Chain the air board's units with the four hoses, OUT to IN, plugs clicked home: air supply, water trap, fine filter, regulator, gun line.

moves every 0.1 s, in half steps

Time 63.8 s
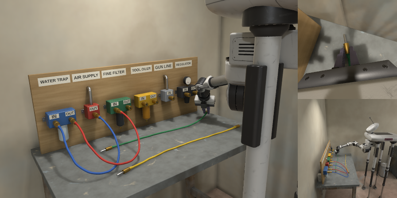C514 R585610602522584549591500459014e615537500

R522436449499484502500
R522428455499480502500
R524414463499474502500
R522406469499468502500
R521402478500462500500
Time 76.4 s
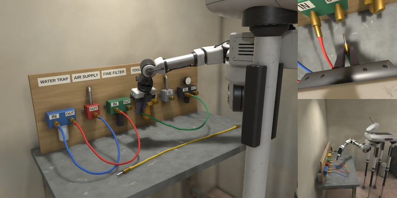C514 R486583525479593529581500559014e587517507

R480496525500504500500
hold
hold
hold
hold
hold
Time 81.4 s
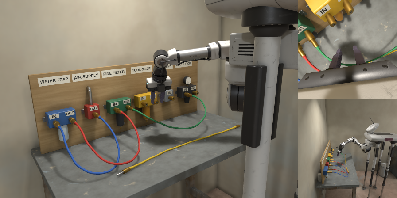C514 R510575535492593536598500522034e604514501

R606510517501540498500e565498468
R607510515501540498500
R607510515498540499500
R607510515498540499500
R607510515498540499500
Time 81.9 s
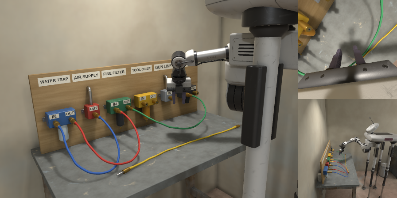C514 R537577539505593536599500487034e620514492

R607510515501540498500
R608510513501540498500
R608510513501540498500
R607510515500540500500
R607510515500540500500
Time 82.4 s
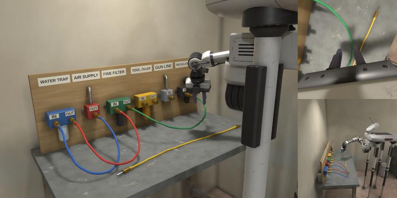C514 R562579542516593534590500457034e633514481

R606510514498540499497
R606512514500540497500
R606514514501540498500
R607528515501536498500
R603542517500534500500
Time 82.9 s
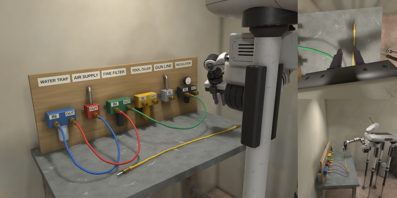C514 R591583546528593525568500427031e641515472

R590564522500526500500
R571578524500518500500
R549582520
R531568515501504498500
R514540508501500498500
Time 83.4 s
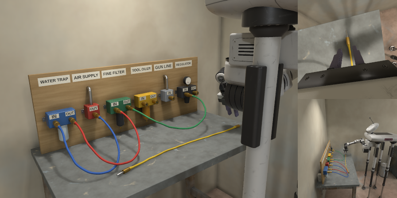C514 R608601551531593521557499418031e645525471

hold
hold
hold
R507528505500504500500
R516556509500508500500
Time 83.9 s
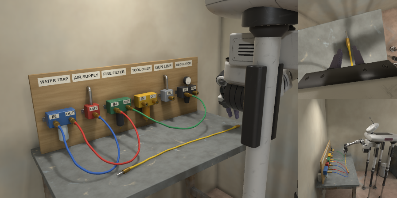C514 R609604552531593521556500417031e645526472

R517568510
R517558510500504500500
R514544508
R511532505
R505518503
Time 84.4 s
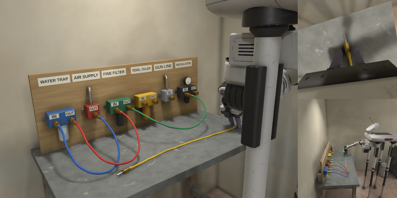C514 R613618554532593519553499415031e644534474

hold
hold
R502504501500500500469
hold
hold
hold
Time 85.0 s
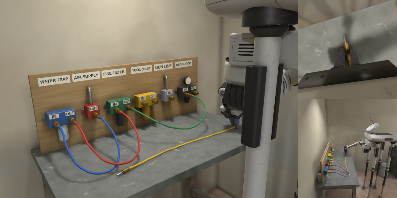C514 R613618554531593520554500416016e644535474

hold
hold
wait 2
R498472496498490499500
R493442495498480499500
R489422502500468500500
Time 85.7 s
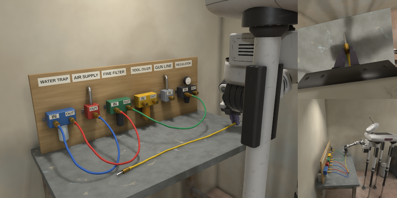C514 R612613554531593522559499419014e645531472

R489430509500462500500
R487442518500460500500
R490452525500460500500
R490460527502460501500
R494464530502458501500
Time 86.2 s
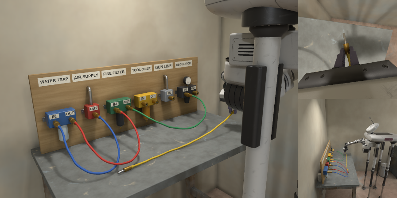C514 R609598559521593532584500446014e646524468

R492470531500458500500
R492472531499458502500
R491474533499460502500
R494476533500460500500
R491476533502460501500
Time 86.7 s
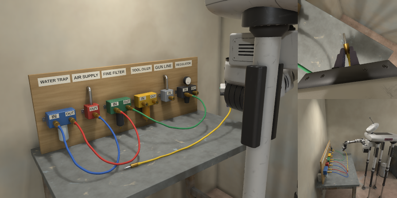C514 R607591567508593536598499479014e646524468

R491476533502458501500
R492476531500458500500
R491476533500458500500
R491476533500460500500
R492476531500460500500
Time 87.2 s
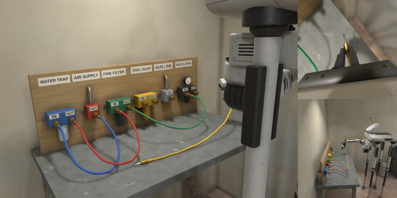C514 R605585575495593537599500515014e645526471

R491474530500458500500
R488476531500458500500
R484478533500458500500
R474482533500460500500
R448490535501466498500
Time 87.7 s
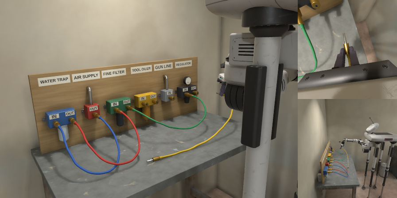C514 R601579583482593532588500548014e641529478

R423502536501474498500
R411512539500484500500
R419516541500494500500
R438514542
R456508538
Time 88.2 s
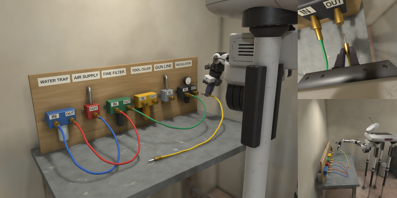C514 R582582593479593531583500556014e628532491

R477504525
hold
hold
R501498498
hold
